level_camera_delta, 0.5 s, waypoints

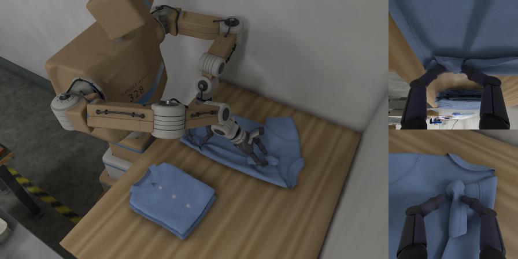R 247 915 684, 69 72 -6, -9 0 -100, 31, tips 0 -25 146, 0 23 146. L -8 917 775, -18 93 -33, 88 0 -47, 31, tips 0 25 146, 0 -23 146. Base. Camera 1744, -1 74 67, 100 2 0

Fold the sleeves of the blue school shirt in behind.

R504501512500500501505t500498500i500503500 L502499506504500498502t500500499i500500499 B500500500
